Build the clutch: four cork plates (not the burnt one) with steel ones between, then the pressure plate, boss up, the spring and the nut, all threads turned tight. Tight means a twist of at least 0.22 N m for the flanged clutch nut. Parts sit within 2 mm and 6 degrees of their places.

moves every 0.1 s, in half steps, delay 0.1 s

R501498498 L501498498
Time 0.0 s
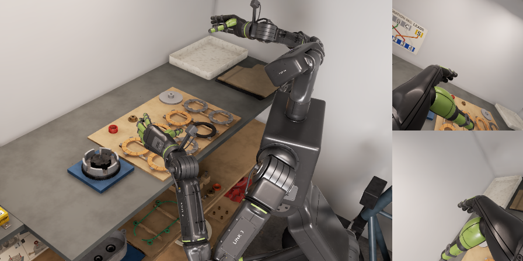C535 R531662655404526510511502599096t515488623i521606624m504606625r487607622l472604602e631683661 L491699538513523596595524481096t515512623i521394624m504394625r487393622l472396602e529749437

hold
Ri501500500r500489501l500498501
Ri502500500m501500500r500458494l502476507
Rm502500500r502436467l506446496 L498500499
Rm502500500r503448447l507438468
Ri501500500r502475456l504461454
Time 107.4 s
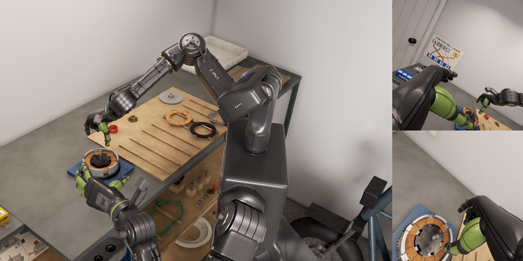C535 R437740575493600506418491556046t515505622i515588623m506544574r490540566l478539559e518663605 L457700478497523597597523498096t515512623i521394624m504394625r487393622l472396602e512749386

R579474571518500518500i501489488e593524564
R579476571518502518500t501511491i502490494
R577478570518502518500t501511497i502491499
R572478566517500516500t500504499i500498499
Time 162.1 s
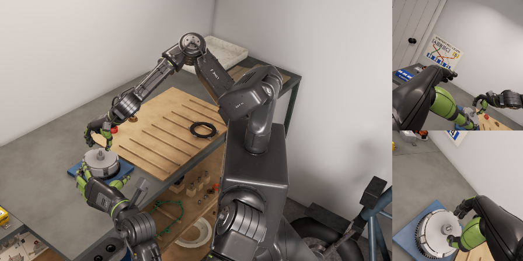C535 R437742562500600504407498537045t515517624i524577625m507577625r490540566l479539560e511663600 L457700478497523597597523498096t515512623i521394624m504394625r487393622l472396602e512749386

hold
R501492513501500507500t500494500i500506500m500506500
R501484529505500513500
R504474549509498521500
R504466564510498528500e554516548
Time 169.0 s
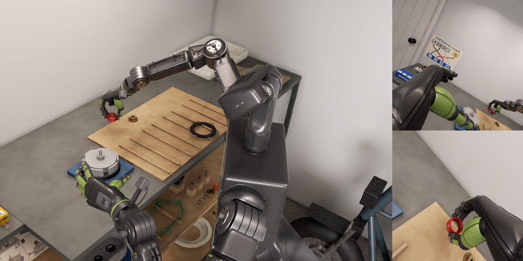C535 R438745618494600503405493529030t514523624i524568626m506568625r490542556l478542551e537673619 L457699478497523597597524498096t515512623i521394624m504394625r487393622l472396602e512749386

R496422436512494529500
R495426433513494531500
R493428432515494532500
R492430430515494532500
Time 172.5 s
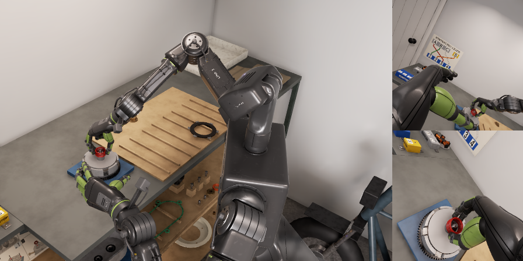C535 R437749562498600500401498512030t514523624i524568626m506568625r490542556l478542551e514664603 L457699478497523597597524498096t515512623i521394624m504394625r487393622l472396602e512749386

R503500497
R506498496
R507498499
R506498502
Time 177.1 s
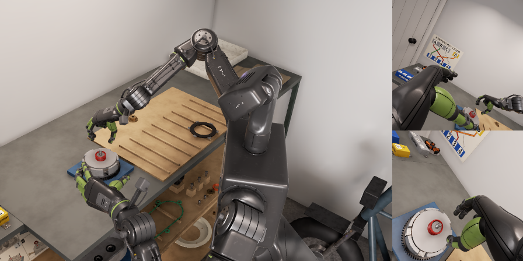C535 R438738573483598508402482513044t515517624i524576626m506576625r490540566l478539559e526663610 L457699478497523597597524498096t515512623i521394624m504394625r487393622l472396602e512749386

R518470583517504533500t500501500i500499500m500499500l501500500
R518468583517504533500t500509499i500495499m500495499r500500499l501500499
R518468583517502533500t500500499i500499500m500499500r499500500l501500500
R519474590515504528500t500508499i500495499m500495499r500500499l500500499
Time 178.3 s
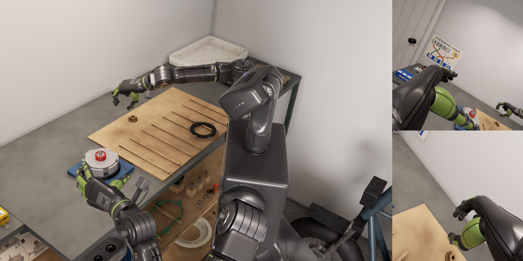C535 R451741629478597511405476521036t515521624i524572625m506572625r490540566l479539560e560694627 L457699478497524597597524498096t515512623i521394624m504394625r487393622l472396602e512749386

R522542567483504467500
R520550562487504473500
R517550554490502481500
R512544539494502489500
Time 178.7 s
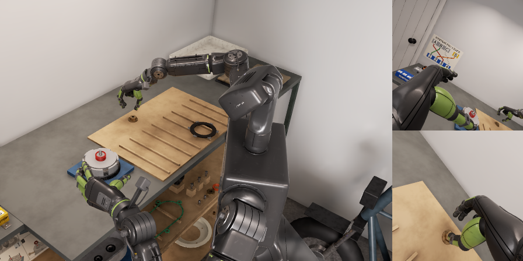C535 R455751641497600502403497524036t515521624i524572625m506572625r490540566l479539560e554687626 L457699478497524597597524498096t515512623i521394624m504394625r487393622l472396602e512749386

R507534525
R504516510
R504502502
hold
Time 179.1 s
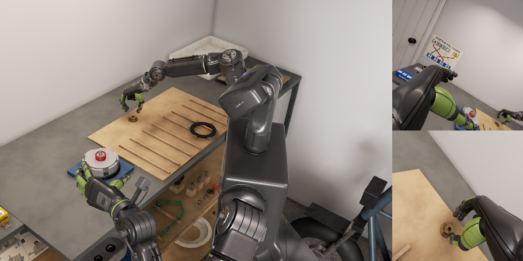C535 R456757646500600500403500525036t515521624i524572625m506572625r490540566l479539560e551687626 L457699478497524597597524498096t515512623i521394624m504394625r487393622l472396602e512749386

hold
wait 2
R502498496
R500496494
hold
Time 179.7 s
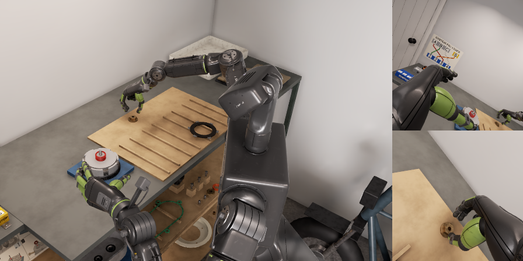C535 R456758646500600501403500525036t515521624i524572625m506572625r490540566l479539560e551687626 L457699478497524597597524498096t515512623i521394624m504394625r487393622l472396602e512749386

R502496496
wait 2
R502504501500504500500
R503512503500508500500
R503524503499512502500
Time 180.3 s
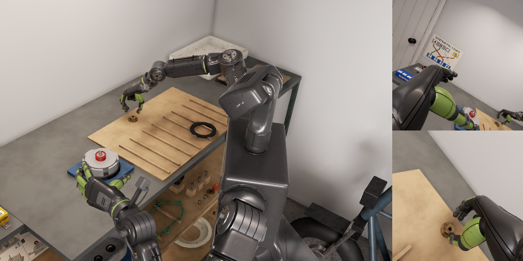C535 R456758646500600500404500527036t515521624i524572625m506572625r490540566l479539560e550687625 L457699478497524597597524498096t515512623i521394624m504394625r487393622l472396602e512749386

R503534503499514502500
R503534503
R502526501500504500500
R501514498
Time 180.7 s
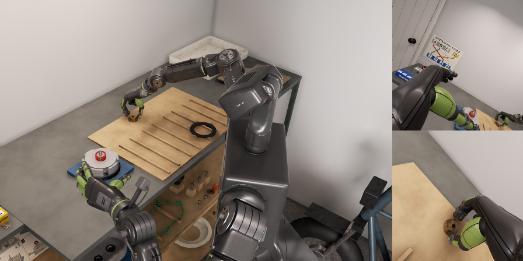C535 R457766647500600500406500534036t515521624i524572625m506572625r490540566l479539560e547687625 L457699478497524597597524498096t515512623i521394624m504394625r487393622l472396602e512749386

hold
hold
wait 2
Rt500504500i500496500m500496500
hold
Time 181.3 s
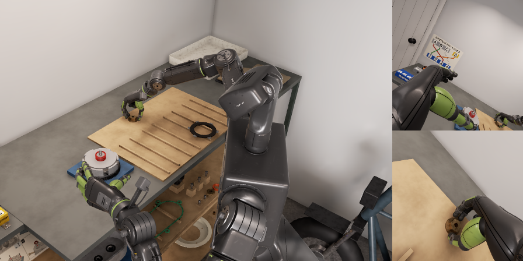C535 R457767647500600500406500534036t515521624i524572625m506572625r490540566l479539560e547687625 L457699478497524597597524498096t515512623i521394624m504394625r487393622l472396602e512749386

Rm500496500
Rt500503500i500496500m500496500
Rm500496500
Rt500503500i500496500m500496500
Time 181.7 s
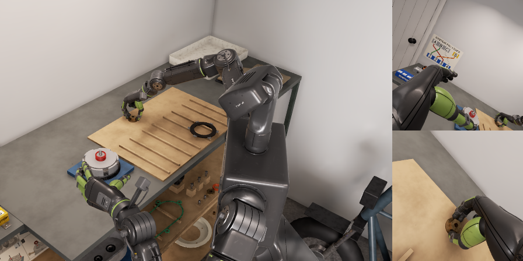C535 R457767647500600500406500534026t515526624i524567625m506567625r490540566l479539560e547687625 L457699478497524597597524498096t515512623i521394624m504394625r487393622l472396602e512749386

Ri500496500m500498500
Rt500498500i500496500m500501500
Rt500503500i500499500m500498500
Rt501512497i499496499m500494498r500500497l500501498
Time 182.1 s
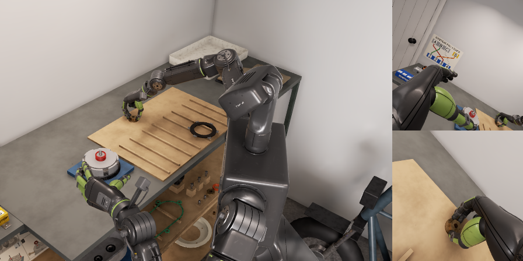C535 R457767647500600500406500534024t515525624i524564625m506566625r490540566l479539560e547687625 L457699478497524597597524498096t515512623i521394624m504394625r487393622l472396602e512749386

Rt502521494i498493497m500490496l501500497
Rr500500497
R503494499t501519494i499491497m500490496r500500497l501501497
R501482498t501519494i499490497r500500497l501500497
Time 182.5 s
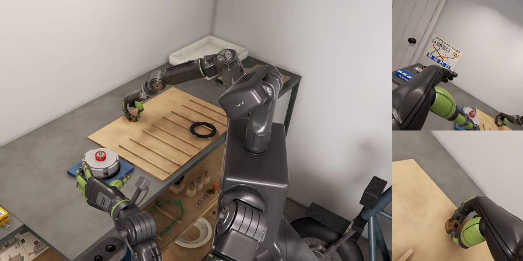C535 R457767647500600500406500534021t516528624i523564625m506564625r490540563l479539557e547687625 L457699478497524597597524498096t515512623i521394624m504394625r487393622l472396602e512749386

R502468496t501520494r500500497
R502462496r500500497l500500498
R501464498t501521493m499489496l500500498
R501476498r500501497
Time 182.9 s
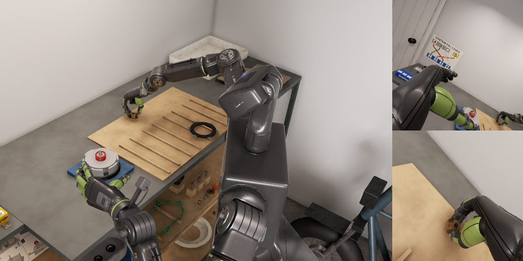C535 R457761647500600500406500534020t516528624i524564625m507564625r490540560l479539554e550686625 L457699478497523597597524498096t515512623i521394624m504394625r487393622l472396602e512749386

Rl500501498
Ri499490497
hold
R502494496r499501499l500501499
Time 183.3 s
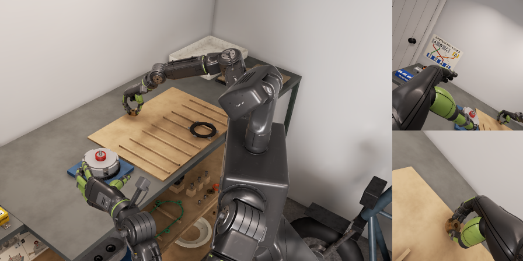C535 R457760647500600500406500534020t516529624i524564625m506564625r491541557l479540552e550686625 L457699478497524597597524498096t515512623i521394624m504394625r487393622l472396602e512749386

R501480492500498500500
R499462487
R494440472503496503500r500501499l500501500
R490424457507492509500
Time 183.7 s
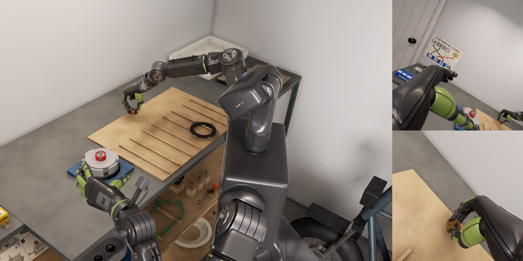C535 R456754645500600500406500533019t516529623i524562625m506564625r490542557l478541551e552685625 L457699478497524597597524498096t515512623i521394624m504394625r487393622l472396602e512749386

R485422442512490518500
R483428430516490524500
R481436425519488527500
R479440424518488529500
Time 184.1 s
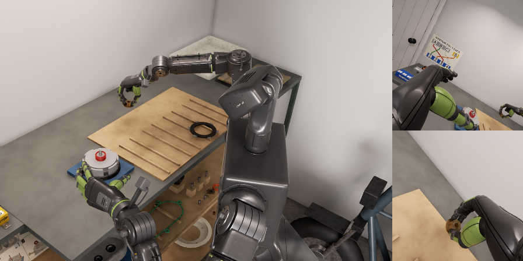C535 R452739633485598509405483525019t516530623i524562625m506564625r490542556l478542551e559689626 L457699478497524597597524498096t515512623i521394624m504394625r487393622l472396602e512749386

R480444427518488529500
R478444426519488527500
R479448420518486525500
R477454413515486521500
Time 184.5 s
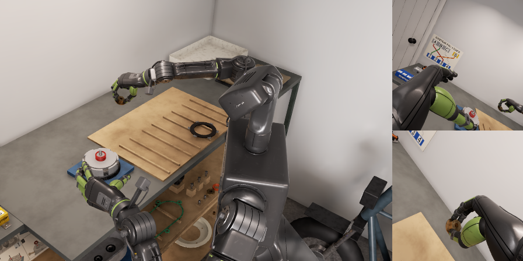C535 R447727617463591521409460513019t516530623i524562625m506564625r490542556l478542551e560690626 L457699478497524597597524498096t515512623i521394624m504394625r487393622l472396602e512749386

R478470407508484507500
R478490400501482492500
R480510406495484481500
R485522416490488472500
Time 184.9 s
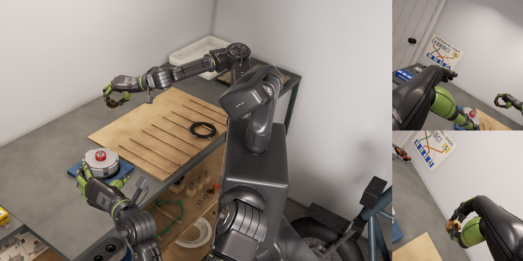C535 R442722597459589520409458499019t516530623i524562625m506564625r490542556l478542551e549672621 L457699478497524597597524498096t515512623i521394624m504394625r487393622l472396602e512749386

R487526421487488469500e433432458
R488526424487488469500e433442453
R489528426488488467500e430450450
R488528428487488469500
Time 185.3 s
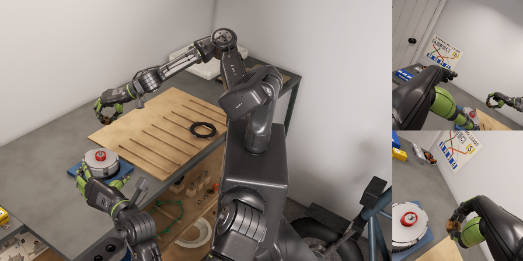C535 R440729579480598509402481494019t516530623i524562625m506564625r490542556l478542551e533659611 L457699478497523597597524498096t515512623i521394624m504394625r487393622l472396602e511749386

R488534428487488473500e433496468
R490540433490490477500e437516479
R493538454495494487500
R496530472
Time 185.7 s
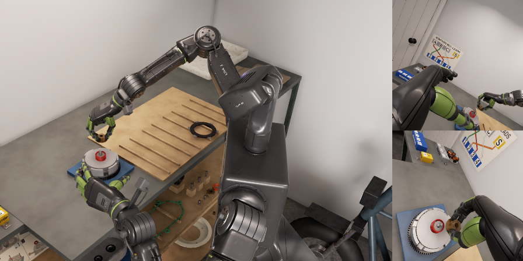C535 R438738564500600501401500486019t516530623i524562625m506564625r490542556l478542551e520659605 L457700478497523597597523498096t515512623i521394624m504394625r487393622l472396602e512749386

R501516487500498500500m500488495r500501500
hold
hold
hold
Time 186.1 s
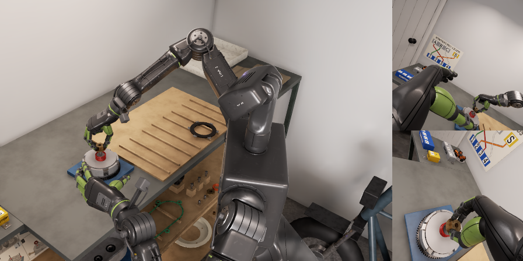C535 R437741562501600500401501485019t516529623i524562625m506564625r490543556l478542551e518660604 L457699478497523597597524498096t515512623i521394624m504394625r487393622l472396602e512749386

hold
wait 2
R501498503
hold
hold
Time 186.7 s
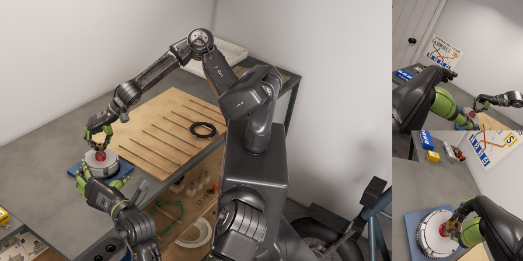C535 R437741562500600500401500485019t516529623i524562625m507564625r490543556l478542551e518660604 L457699478497523597597524498096t515512623i521394624m504394625r487393622l472396602e512749386

hold
R504502500501500503500e500506504
R507506499504500506500e501510507
R507508499506500507500e501514509
R504506500504500506500e499514508
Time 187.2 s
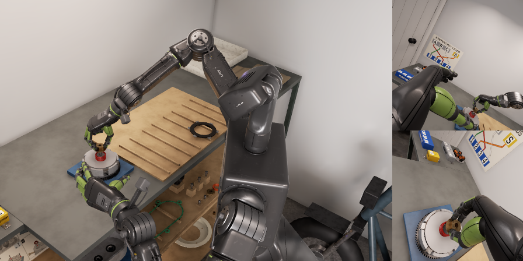C535 R438743562498600502401498485019t516529623i524562625m507564625r490543556l478542551e519662605 L457700478497523597597524498096t515512623i521394624m504394625r487393622l472396602e512749386

R503502499e500508504
R503498499501500503500
hold
hold
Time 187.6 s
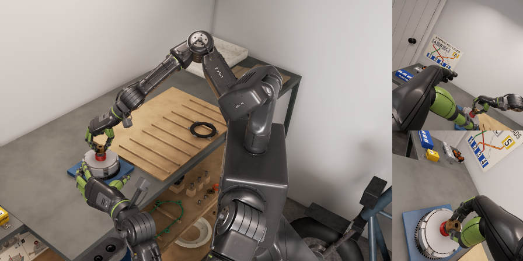C535 R438743562495600504401496485019t516529623i524562625m507564625r490543556l478542551e519663606 L457699478497523597597524498096t515512623i521394624m504394625r487393622l472396602e511749386

R501506498
R500512500500500504500
hold
R503500499
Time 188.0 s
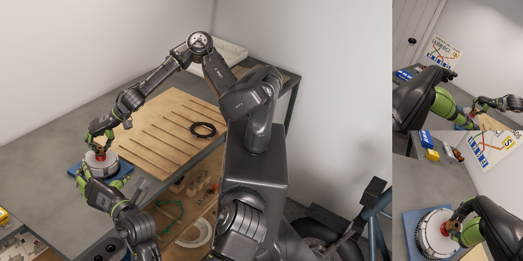C535 R437745562493600504401494485019t516529623i524562625m507564625r490543556l478542551e519664606 L457699478497523597597524498096t515512623i521394624m504394625r487393622l472396602e511749386

hold
hold
R502504501
R504508502499500502500
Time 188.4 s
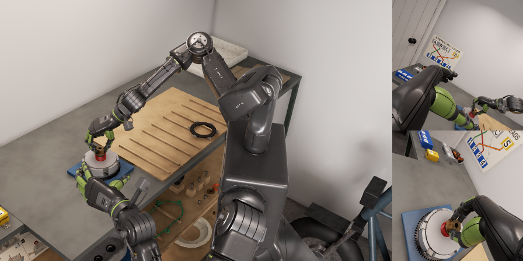C535 R437745562493600504401494485019t516529623i524562625m507564625r490543556l478542551e518664606 L457699478497523597597524498096t515512623i521394624m504394625r487393622l472396602e511749386

R504506502
R502502501t501519494m499487494
hold
hold
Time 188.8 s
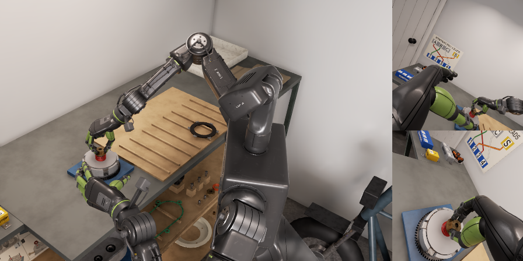C535 R438746562493600504401493485018t516530623i524562624m506564625r490543556l478542551e518665607 L457699478497523597597524498096t515512623i521394624m504394625r487393622l472396602e511749386

R500502500499530502500
R500502500500560500500
R500502500502572501500
R499502502502572501500
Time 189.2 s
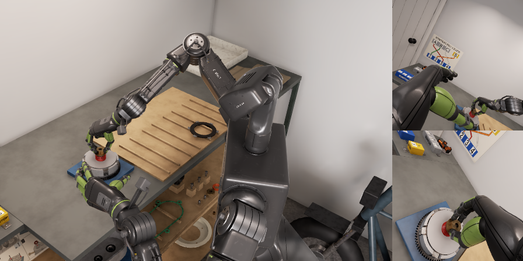C535 R437746562495600506402494520018t515530623i524562624m506564625r490543556l478542551e513664602 L457699478497523597597524498096t515512623i521394624m504394625r487393622l472396602e511749386

R499502502500572500500e449510462
R499502502500568500500e451520467
R501502503502542501500
R502500501502516501500
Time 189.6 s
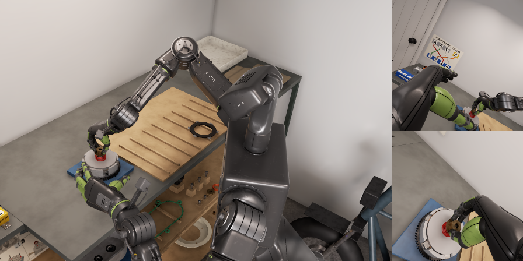C535 R437747562498600507420494559018t515530623i524561624m506564625r490543556l478542551e504665595 L457700478497523597597523498096t515512623i521394624m504394625r487393622l472396602e512749386

hold
hold
R503502503498498499500t502515496i498495499m500490496
R502502505496496500500t500505499i499498500m500496499
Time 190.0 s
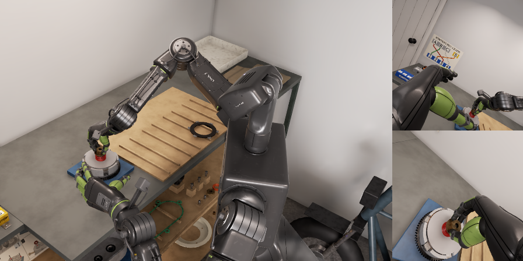C535 R437747562498600507420495560018t515530623i524562624m506564625r490543556l478542551e504665595 L457699478497523597597524498096t515512623i521394624m504394625r487393622l472396602e512749386

R504502506494494500500t500499500i500501500m500501500
R504502506492490499500t500497500i501503500m500503500
R504502506493484497500t499495500i501505500m500505500
R506500507494472498500t499493500i500509500m500508500r500498503l501498502
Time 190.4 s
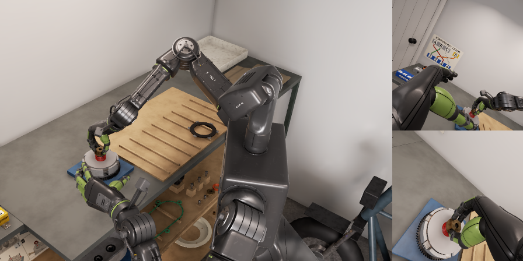C535 R437747562499600501416498554024t515526624i525564625m506566625r490543556l478542551e507667599 L457700478497523597597524498096t515512623i521394624m504394625r487393622l472396602e512749386

R505500504496440498500i499509500m500509500r500499503l500499503
R503500503498412499500t500497501i499505501m500509501r500498507l500499504
R501498503499416502500m500503501r500500504l500499503e544498531
R502498501499432502500m500499500r500500504l501498504e526476504
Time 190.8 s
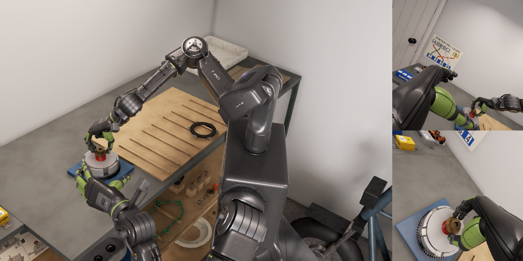C535 R438747563500600500400500504038t515521624i524573626m506575625r490541562l478540555e516668608 L457699478497523597597524498096t515512623i521394624m504394625r487393622l472396602e512749386

R502496496500442500500i500499500m500497500r500500502e512472492
R501496498500444500500r500500502l501499503
R500496500499446502500r500500502
R501498503499446502500r500499502
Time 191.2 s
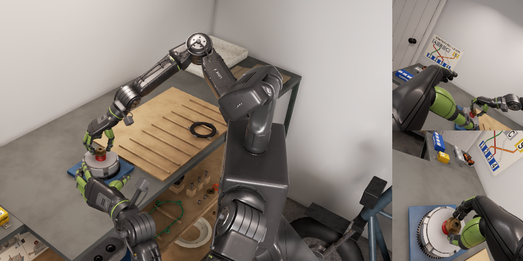C535 R437747563499600500407499463036t515521625i524572626m506573625r490541565l479539559e519668609 L457699478497523597597524498096t515512623i521394624m504394625r487393622l472396602e512749386

R504500502500446500500l500500501
R504500502500442500500
R503498499502434501500
R503498499502426501500e471532492
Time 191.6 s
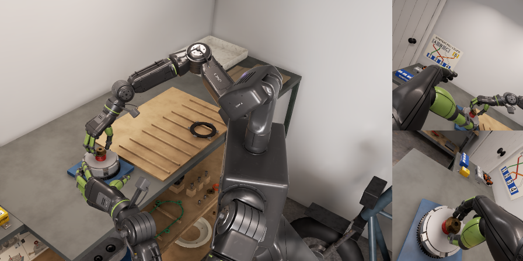C535 R437747563500600500432500427036t515521625i524572626m506572625r490540566l479539559e518680613 L457699478497524597597524498096t515512623i521394624m504394625r487393622l472396602e512749386

R503500499500418500500e455496468
R503498499500412500500e439478449
R501496498499414502500e434480440
R501496498499444502500
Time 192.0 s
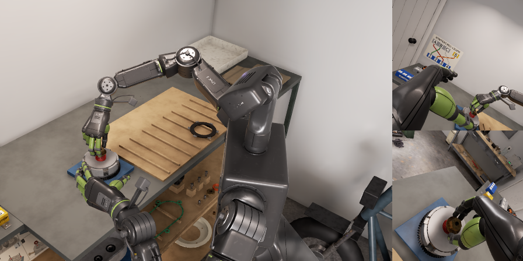C535 R437747563500600500488500401036t515521625i524572626m506573625r490540566l479539559e507678604 L457699478497523597597523498096t515512623i521394624m504394625r487393622l472396602e512749386

R503498499499478502500
R504498500500496500500
hold
Rt500506500i500494500m500495500
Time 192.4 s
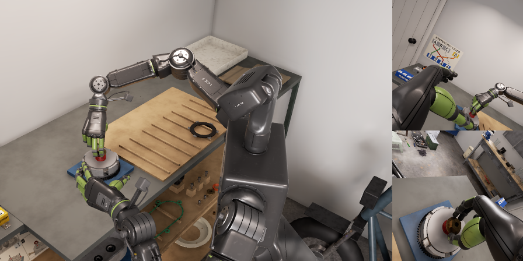C535 R437747563499600499497499400036t515521625i524572626m506572625r490540566l479539559e505678602 L457699478497523597597524498096t515512623i521394624m504394625r487393622l472396602e512749386

R502498501500506500500
R503498499500510500500t500506500i500494500m500495500
R502496501501512498500t500506500i500493500m500494500
R502498501501512498500t500505500i500493500m500499500
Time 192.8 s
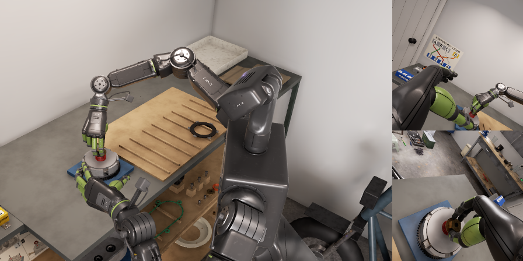C535 R437747563500600499491499400025t515527625i524566626m506569626r490540566l479539559e506678603 L457699478497523597597524498096t515512623i521394624m504394625r487393622l472396602e512749386

R502498501500510500500t500501499i500498499m500498499
R502498501500512500500t501511496i499494497m500493497r500500499l500501499
R502498501500520500500t503521493i498489496m500488496r500500497l500500498
R502496501500532500500t504529489i497485495m499484494l501500497
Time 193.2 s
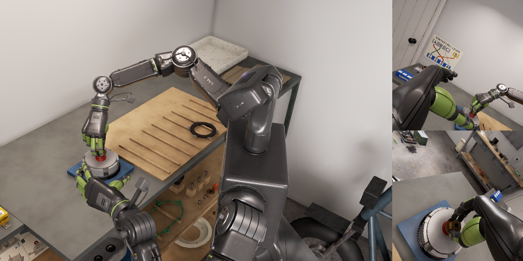C535 R437747562501600499481499402023t515529624i525565625m507569626r490540565l479539559e508676605 L457700478497523597597523498096t515512623i521394624m504394625r487393622l472396602e512749386

R502496501502560501500r500500497l501501497
R502498501503584499500r500500497l501501497
R500498500503596499500t503527490i497484495r500500497
R500498500503594499500r500500497l500500498
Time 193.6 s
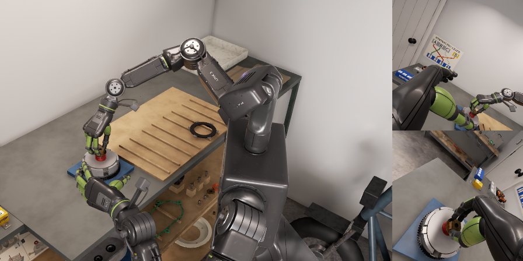C535 R437747562501600499431500427022t515529624i524565626m506568626r490540561l479540555e515666605 L457699478497523597597524498096t515512623i521394624m504394625r487393622l472396602e512749386

R501496503502570501500
R503496503502544501500m500485494r500500497l500500498e496448453
R503498503501532498500e498478478
R503498503501528498500e499490491
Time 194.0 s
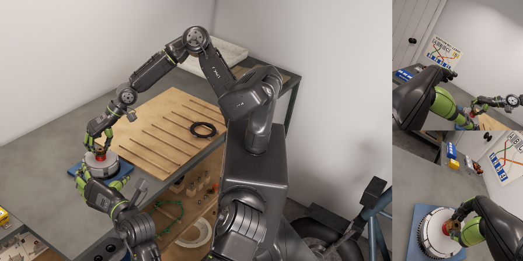C535 R437747562500600499408500460022t515529624i524565626m506569626r491540558l479540553e515653596 L457700478497523597597523498096t515512623i521394624m504394625r487393622l472396602e512749386

R503498503501528498500r499501498l500501499e500496496
R504498502503530499500e499500497
R504498502503532499500e498502499
R504498502501540498500r500502499l500501499e497506503
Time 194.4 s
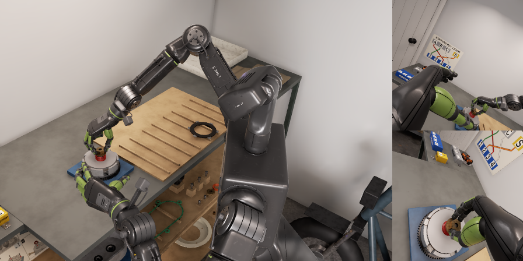C535 R437747562500600499402500480022t515530624i524565626m506569626r490541557l478541552e516652595 L457700478497523597597523498096t515512623i521394624m504394625r487393622l472396602e512749386

R501498503501548498500e494516510
R501496503503554499500e488526514
R501498503501562498500e479534513
R501498503501578498500e467544506
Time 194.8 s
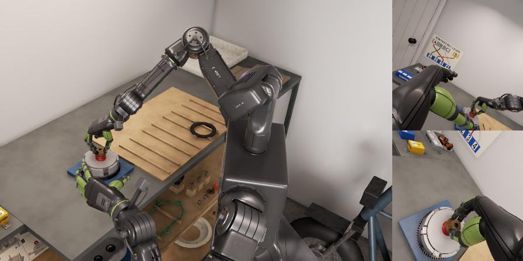C535 R437747562500600499402500520022t515530624i524565626m506569626r490543556l478542551e513657598 L457699478497523597597524498096t515512623i521394624m504394625r487393622l472396602e512749386

R503496503501592498500e453550494
R503496503501598498500e442548478
R504496502501582498500t501517495i498490497m500490497e447552481
R504496502501542498500t500503499i500498499m500498499
